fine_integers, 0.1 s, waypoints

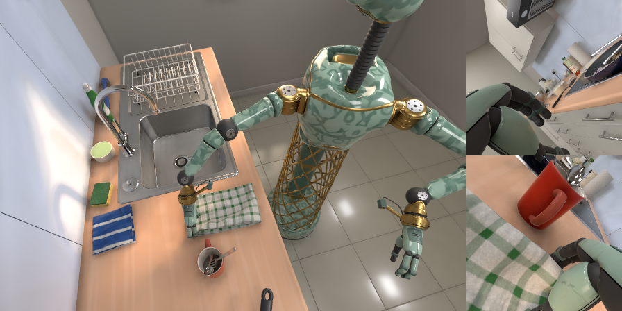R 470 -442 917, 6 2 -100, 97 22 7, 59, tips 12 4 105, 18 75 106, 3 77 105. L 494 178 1042, 57 -10 -82, -82 7 -57, 40, tips 13 -13 105, 18 -66 105, 4 -66 105. Camera 691 -212 1771, -54 -16 -83, -22 98 -4
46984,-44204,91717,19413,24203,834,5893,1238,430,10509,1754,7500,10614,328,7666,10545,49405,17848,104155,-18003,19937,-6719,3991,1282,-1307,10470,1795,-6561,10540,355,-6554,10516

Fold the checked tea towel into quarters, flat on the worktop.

47673,-44090,91562,19410,24194,837,5764,1244,602,10457,1753,7552,10634,324,7618,10545,49404,17854,104156,-17930,19966,-6868,4009,1295,-1280,10471,1791,-6567,10537,359,-6561,10512
